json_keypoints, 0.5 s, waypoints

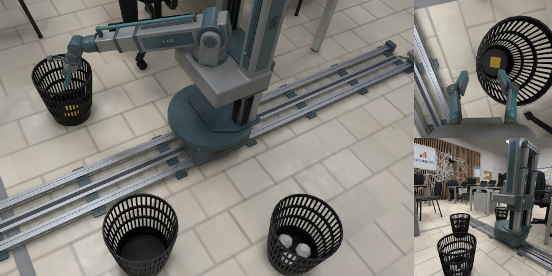R 586 -400 378, 34 -21 -92, -25 -96 13, 61. Base. Camera 860 1102 1772, -38 -49 -78, -85 52 9
{"arm": {"points": [545.3, -374.8, 487.8, 595.6, -361.5, 372.3, 575.7, -439.3, 383.1]}, "base": [0.0, 0.0, 0.000]}

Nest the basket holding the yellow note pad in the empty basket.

{"arm": {"points": [566.6, -379.8, 425.8, 616.5, -365.7, 310.3, 597.8, -443.8, 321.1]}}
